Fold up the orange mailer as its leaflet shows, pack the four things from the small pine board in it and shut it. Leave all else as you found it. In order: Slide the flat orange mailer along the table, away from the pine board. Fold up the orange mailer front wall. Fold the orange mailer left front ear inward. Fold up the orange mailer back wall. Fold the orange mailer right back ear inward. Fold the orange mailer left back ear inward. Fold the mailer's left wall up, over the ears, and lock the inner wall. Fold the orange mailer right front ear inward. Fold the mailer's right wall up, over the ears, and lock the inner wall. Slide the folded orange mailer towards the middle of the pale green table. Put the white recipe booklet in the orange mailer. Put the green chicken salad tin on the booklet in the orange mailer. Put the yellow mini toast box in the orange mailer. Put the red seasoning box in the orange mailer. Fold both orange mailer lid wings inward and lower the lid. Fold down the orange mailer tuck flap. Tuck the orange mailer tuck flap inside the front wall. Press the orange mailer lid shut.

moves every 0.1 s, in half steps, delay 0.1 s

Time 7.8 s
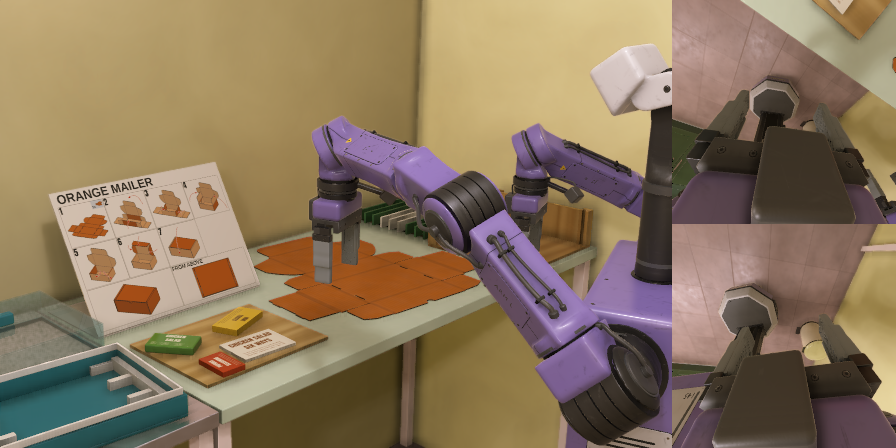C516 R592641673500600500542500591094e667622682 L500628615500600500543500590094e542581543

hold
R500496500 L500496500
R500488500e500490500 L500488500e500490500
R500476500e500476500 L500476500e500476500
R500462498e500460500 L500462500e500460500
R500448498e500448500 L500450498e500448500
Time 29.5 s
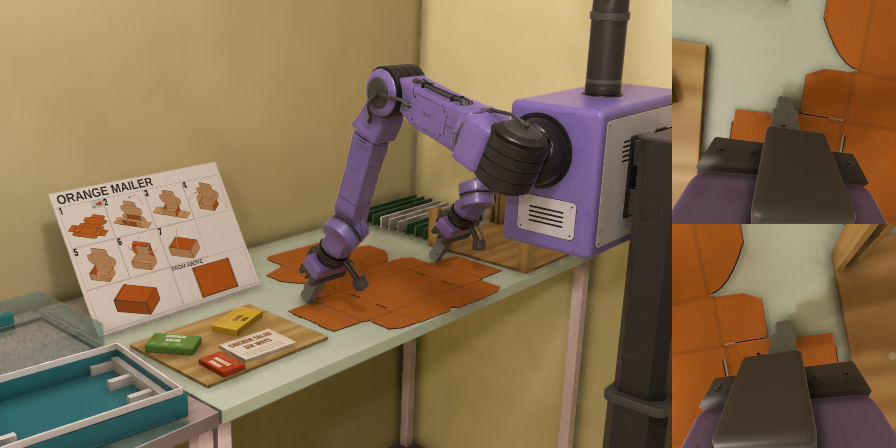C516 R561679784463584540573500568000e650584767 L485679713463584540573500568000e526557661

R541506443e532500499 L553504433498494498500e498476488
R541506443498494498500e530500499 L551504433e500476490
R541506443e528500499 L551504433e500482492
R541506441498496496500e528500499 L553504431498496498500e500482492
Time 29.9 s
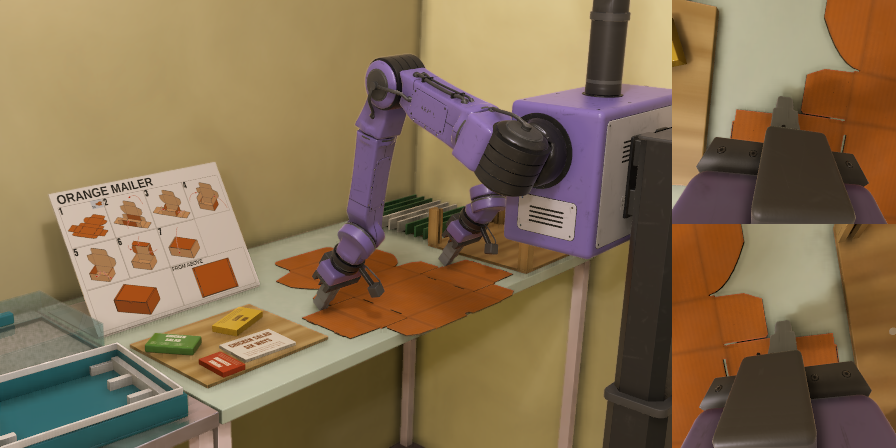C516 R566679777462584539571500570000e655584767 L492679704462584539571500570000e526553659

R541506441496496496500 L551504433
R537506449 L545504441498496498500
R529506461 L535504455
R523506474498498498500 L525504469
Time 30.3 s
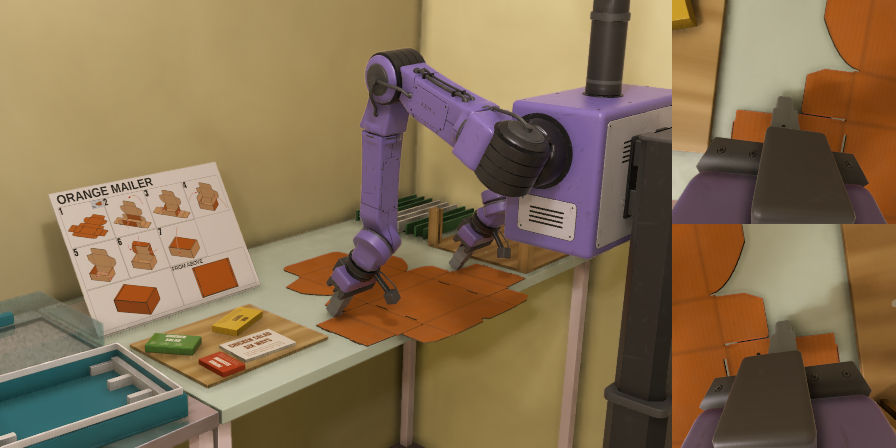C516 R572679769461584538570500571000e659584767 L499679694461584539570500571000e525551658

R520506480 L520504478496498496500
R516494486 L514494486
R510480490 L510480490
R504464496 L504464496
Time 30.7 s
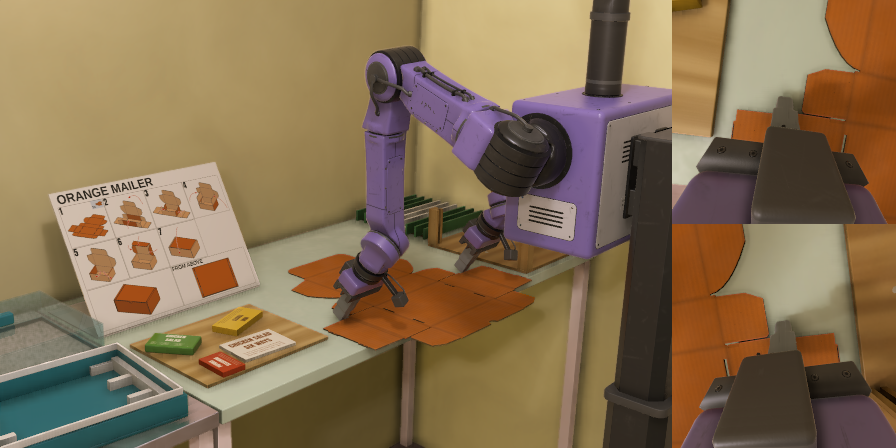C516 R574679766461584538569500572000e661584767 L502679691461584538570500572000e526550658

R496452502 L496452504
R496460504 L496460504
R496474502 L496474504
hold
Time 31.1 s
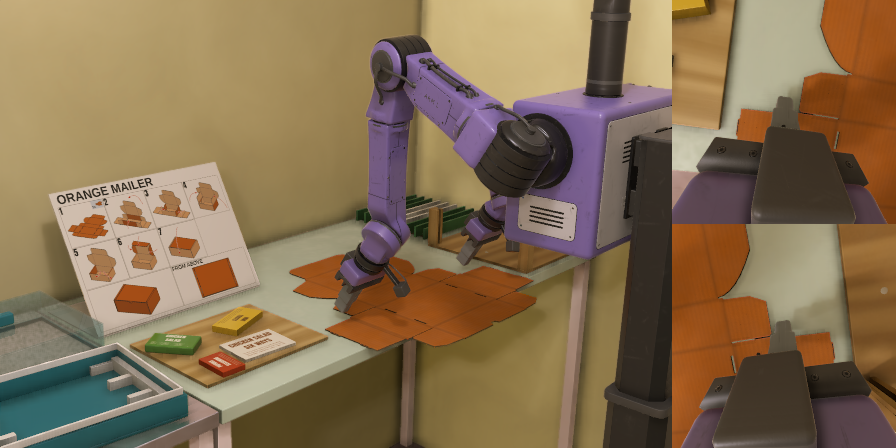C516 R575674766462585537569500572000e663581767 L502674690462585537569500572000e528544656

hold
hold
hold
B498500500
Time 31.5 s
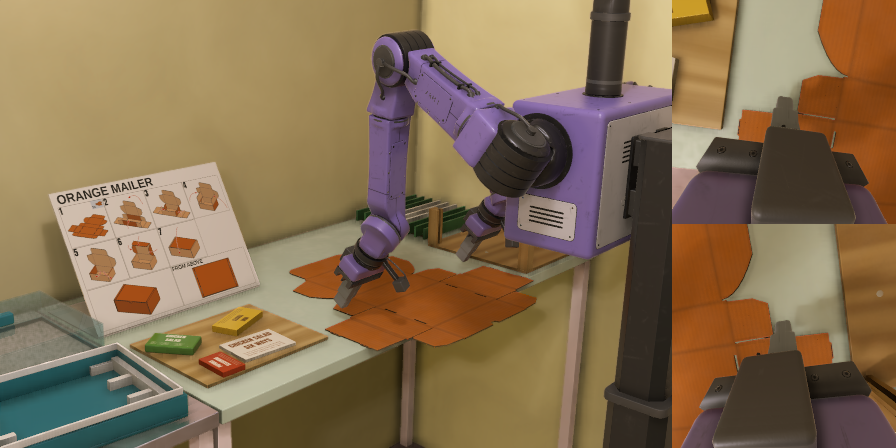C516 R574672766462585537569500572000e663580767 L502672691462585537569500572000e528543656

B488500500
R502500500 B472500500
B457500500
L508492492 B450500500
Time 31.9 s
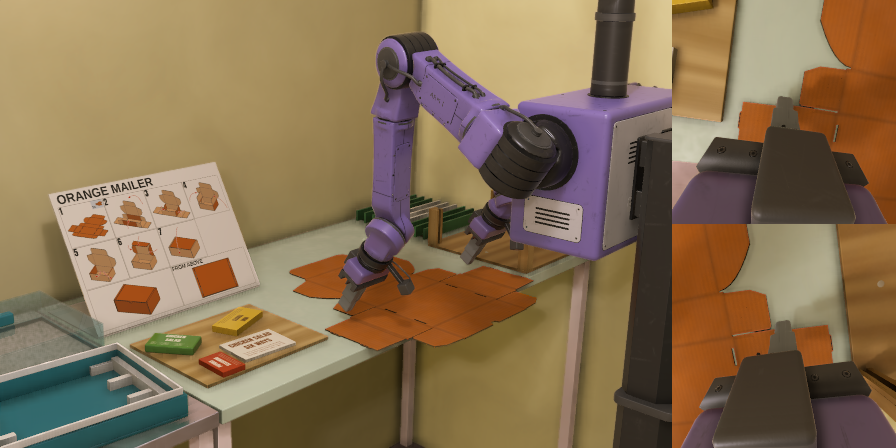C516 R578673762462585536569500572000e666580763 L506673687462585536569500572000e532543653

B453500500
B464500500
B481500500
hold
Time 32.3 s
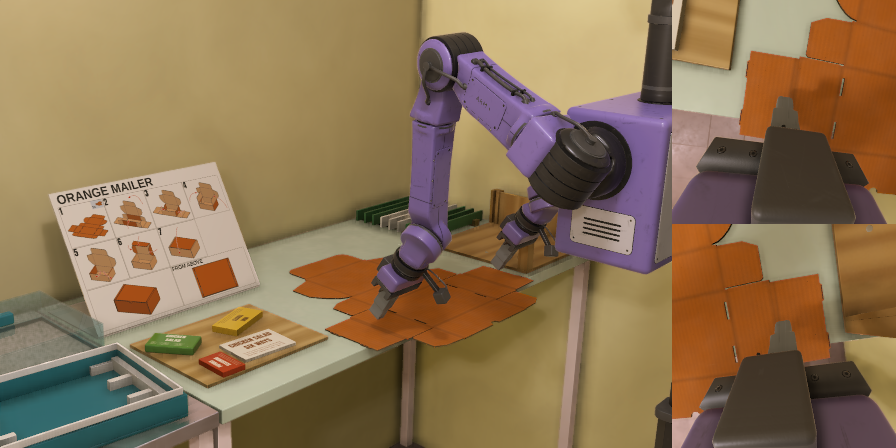C516 R593671748461584537569500572000e680580751 L521671673461584537569500572000e545543640

hold
hold
hold
hold
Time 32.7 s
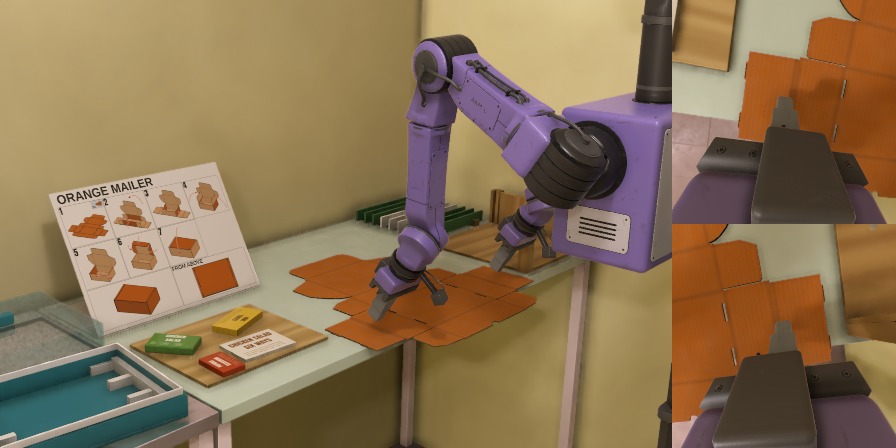C516 R592673750462585537569500572000e681580750 L519673675462585536569500572000e546543639

hold
hold
hold
hold
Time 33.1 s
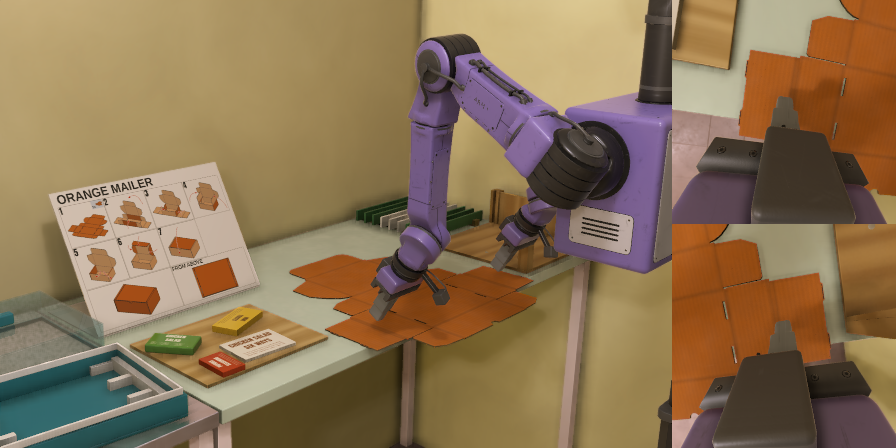C516 R592672749462585537569500572000e681580750 L520672674462585537569500572000e546543639

hold
R474498483496492492514 L526498499516490492500
R447500467492484486529 L550498501532480483500
R421500452488476480500 L570498503548472475500
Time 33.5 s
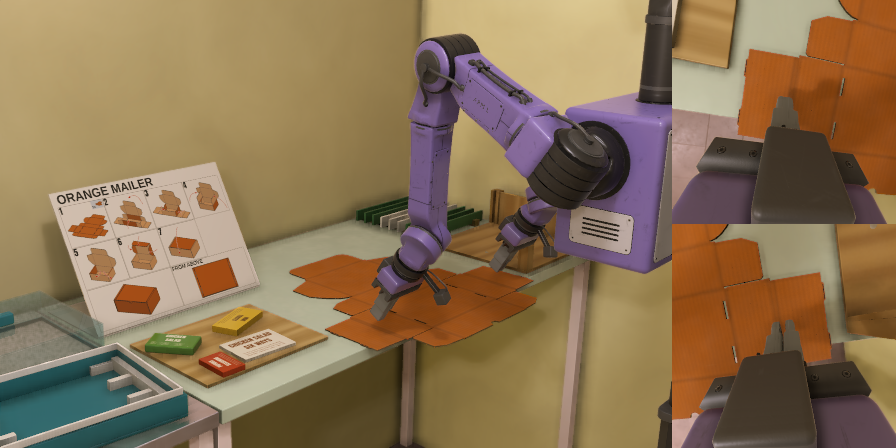C516 R591672748462585536568500573022e680580750 L521672674462584538568497573000e545543639

R409500444488472476514 L578496502555468473500
R407498442485470474500e386488494 L580492502557466471500e439536457
R407498442485470474514e388494486 L584490502557466471500e437564457
R411498442486472476500 L586492504557466471500
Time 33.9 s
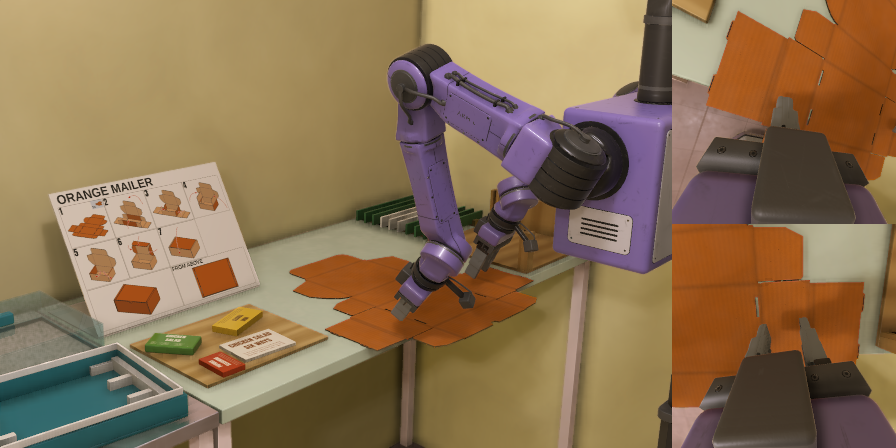C516 R578673741469592525557497582056e665578751 L532672674466577554553468579000e534547631

R411498442486472476514 L588494502557466471500
R409500442486472476500 L594498496555466469500
R407500442486472476514 L604502486553470467500
R409500442486472476500 L619510470541478465500
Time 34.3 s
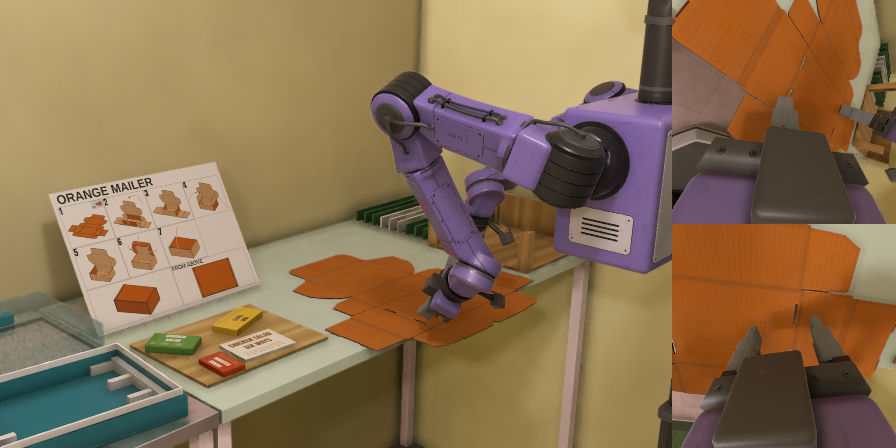C516 R566672734477596516546497589071e648578747 L544671675466566567535443574000e527559627

R413502444486472476507 L631518455531488465500
R425520449488476480500 L635532447521496468500
R439538459490480484500 L629548445515502470500
R461544473 L601580458510502478500
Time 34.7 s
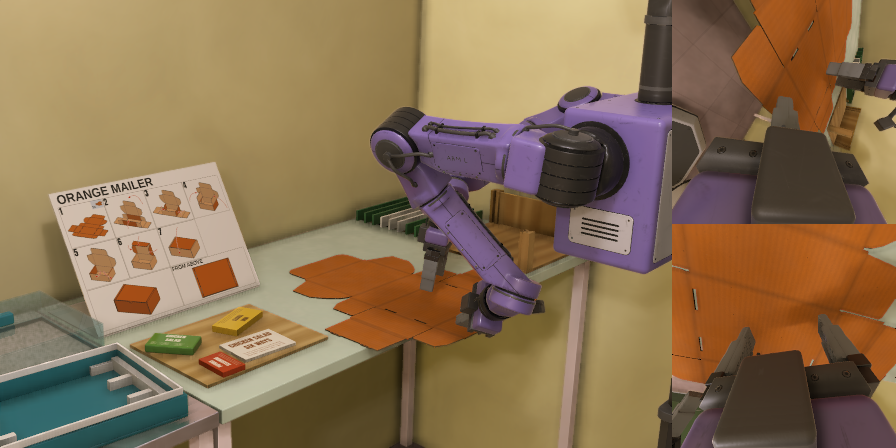C516 R553673726488599506533498594092e632580740 L562673669470558576517425564000e527574631

R478534486 L569602473506502486500
R492524496 L540590487
R498518498
R500516500 L508526498
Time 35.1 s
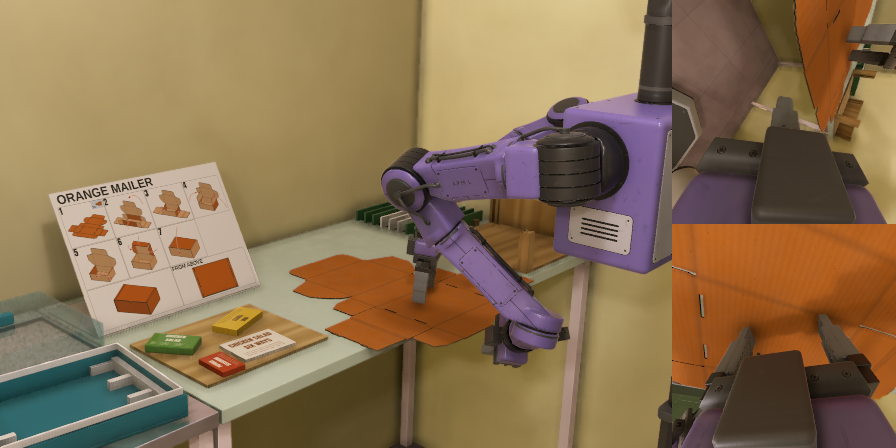C516 R548679722492600503528500596092e625585735 L575686664476557579510421560000e533593635

R500516500
R500516500
R502520500
hold
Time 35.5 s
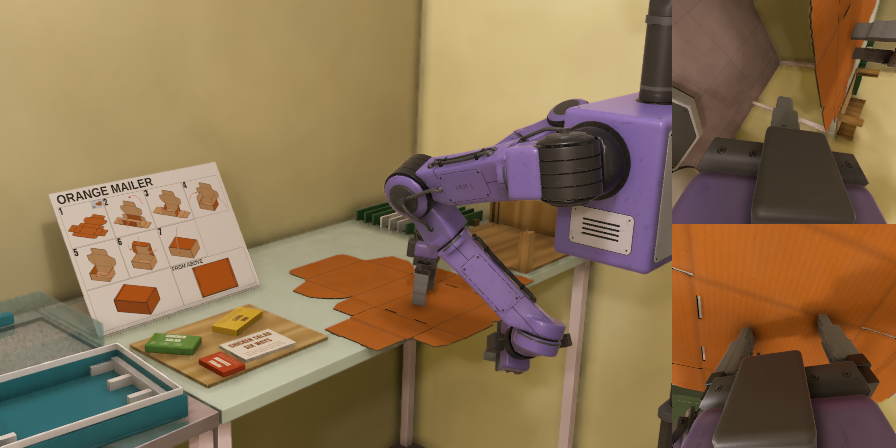C516 R548680722491600503528500596092e625586734 L576689664477557579510421560000e534595635

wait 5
L496500504
hold
hold
hold
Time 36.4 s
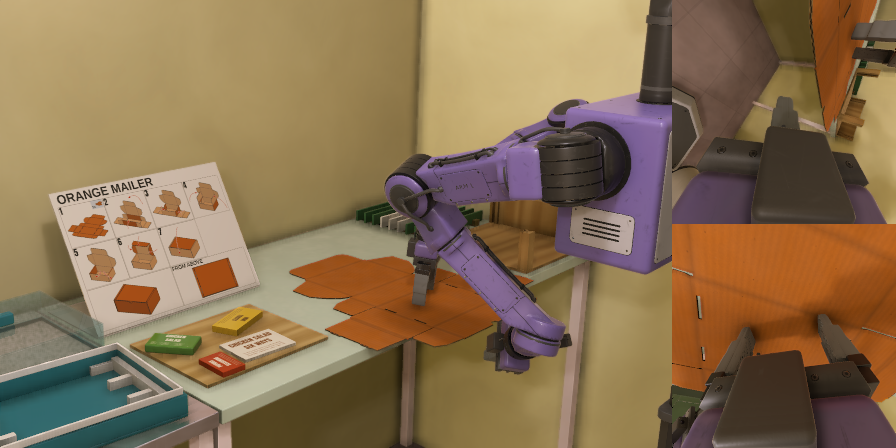C516 R548680722491600503528500596092e625586734 L576689664477557579510421560000e534595635

hold
Le486508478
Le465522445
Le448538407
Le444548383
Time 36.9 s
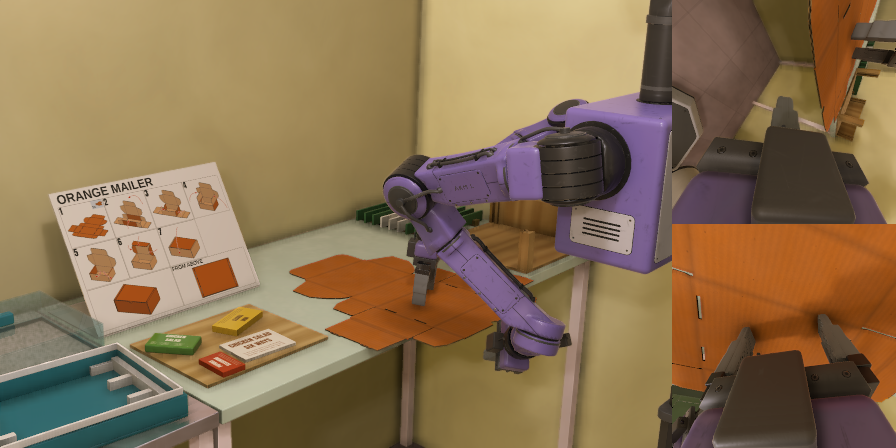C516 R548680722491600503528500596092e625586734 L576689664477557579510421560000e532596633

Le449552369
Le461554365
Le475554364
Le487552366
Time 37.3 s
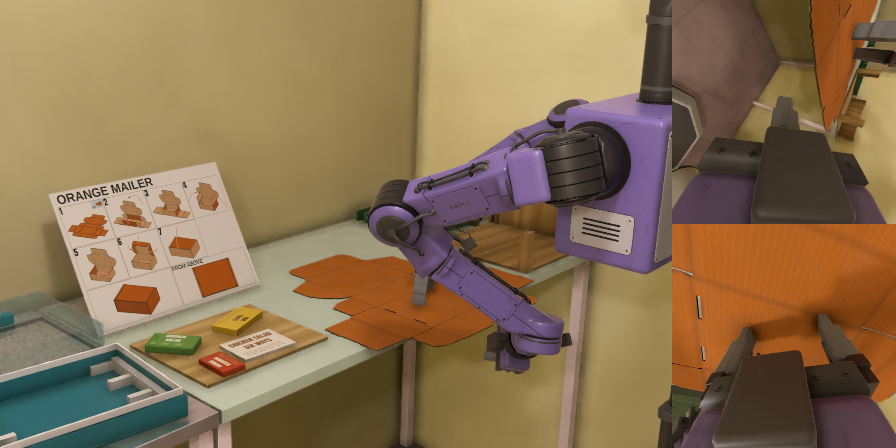C516 R548680722491600503528500596092e625586734 L576689664477557578509421561000e524604615

Le499550368
Le506544384
hold
hold
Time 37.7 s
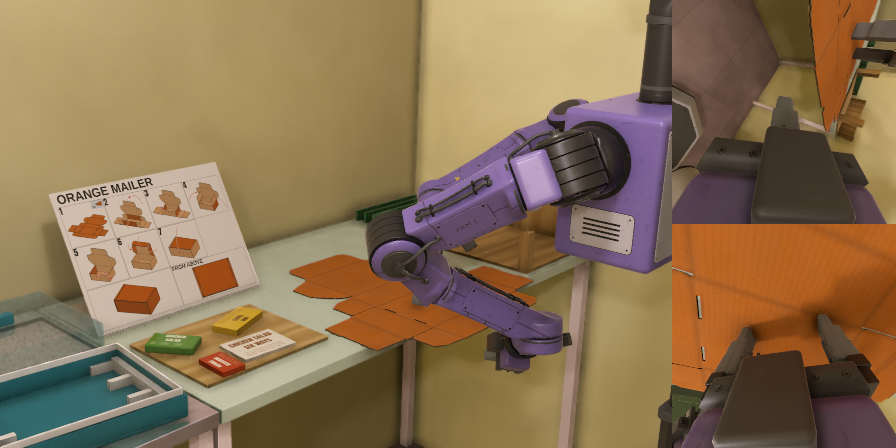C516 R548680722491600503528500596092e625586734 L576689664477557579509421561000e523611596

hold
hold
hold
L486508524
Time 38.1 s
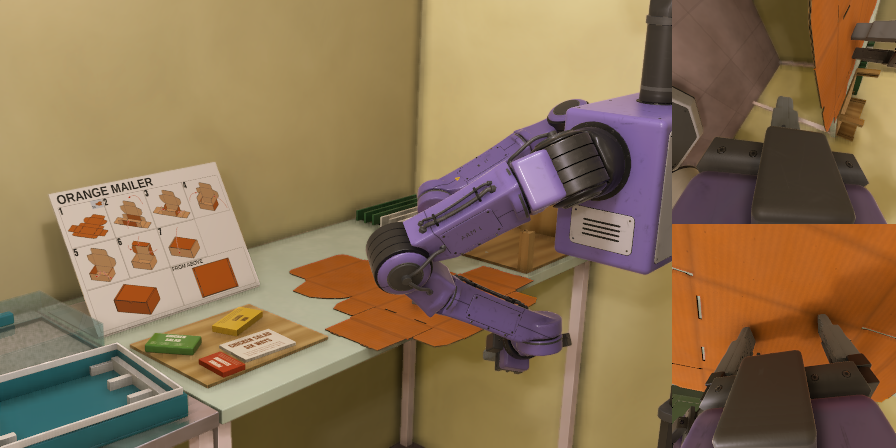C516 R548680722491600503528500596092e625586734 L576689664477557579510421560000e524613591

L475514547
L465520567
L461518571e501494532
L465498561498500498500e494486522
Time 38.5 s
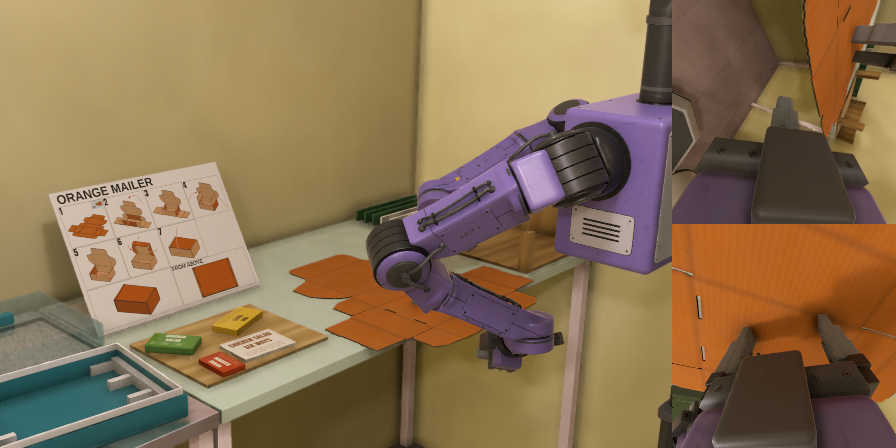C516 R548680722491600503528500596092e625586734 L573691670477557579510421560000e524613594

L473472547496500498500e488474510
L483446526494500498500
L492430512494500498500
L492422510492500498500
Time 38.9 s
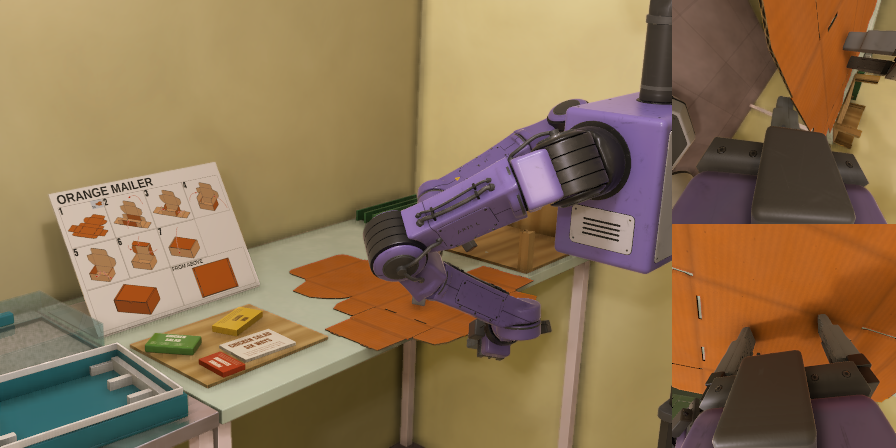C516 R548680722491600503528500596092e625586734 L569687676477559578509422562000e522610596

L488420514492500496500
L480420520490500496500
L473424529488500496500
L465432537486500496500
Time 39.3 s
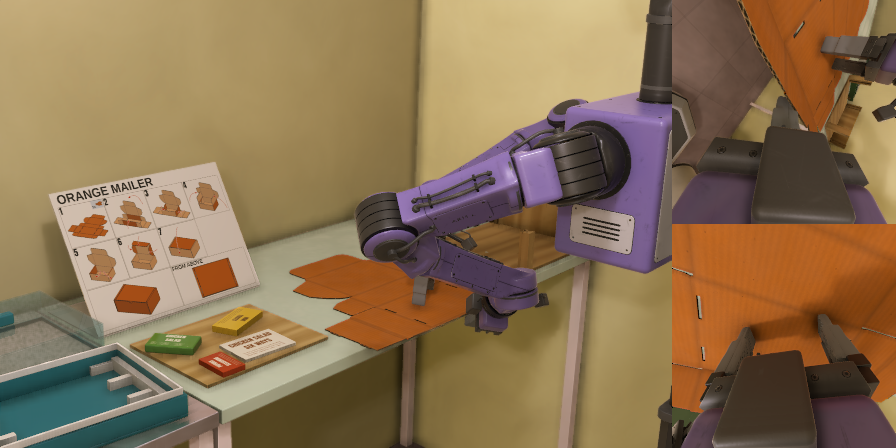C516 R548680722491600502528500596092e625586734 L568677678478562575508424565000e519602596

L457442543486500496500e482442502
L449456551486500496500
L443472555484502494500
L437490559484500494500
